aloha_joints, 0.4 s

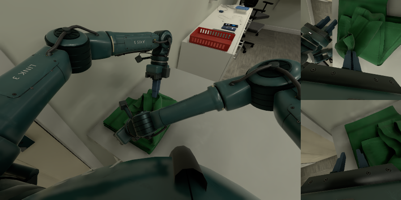R joints 86 -5 -120 98 -135 39 -112, 346 185 862, 22 53 -82, 89 -45 -5, 33. L joints 90 10 -103 53 -63 100 -67, 491 77 961, -47 0 -88, 83 -34 -44, 3. Torso joints 431. Base. Head 12 48. Camera 106 16 1357, 65 14 -74, 21 -98 0
[1.565, 0.173, -1.806, 0.932, -1.103, 1.739, -1.171, 0.03, 1.507, -0.090, -2.087, 1.717, -2.350, 0.676, -1.949, 0.30, 0.431, 0.000, 0.000, 0.000, 0.209, 0.839]

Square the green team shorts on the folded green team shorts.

[1.565, 0.172, -1.806, 0.931, -1.102, 1.740, -1.172, 0.02, 1.532, -0.056, -2.061, 1.824, -2.385, 0.756, -1.888, 0.30, 0.431, 0.000, 0.000, 0.000, 0.210, 0.838]
